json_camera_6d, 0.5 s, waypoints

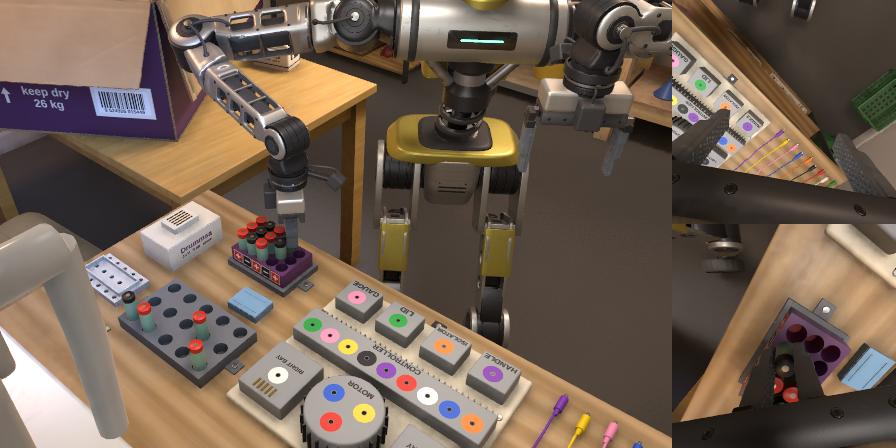R -82 23 1144, 0 79 61, 11 61 -79, 20. L 331 -87 885, -1 79 62, 100 5 -5, 110. Base. Camera 797, 1 -79 -62
{"right": {"position": [-0.082, 0.023, 1.144], "rotation": [0.994, -0.062, 0.087, 0.107, 0.610, -0.786], "gripper": 0.020}, "left": {"position": [0.331, -0.087, 0.885], "rotation": [0.073, -0.614, 0.786, 0.997, 0.052, -0.053], "gripper": 0.110}, "base": [0.000, 0.000, 0.000]}

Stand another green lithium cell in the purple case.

{"right": {"position": [-0.082, 0.023, 1.144], "rotation": [0.994, -0.063, 0.086, 0.107, 0.607, -0.788], "gripper": 0.035}, "left": {"position": [0.331, -0.087, 0.885], "rotation": [0.074, -0.614, 0.786, 0.997, 0.051, -0.053], "gripper": 0.110}, "base": [0.000, 0.000, 0.000]}
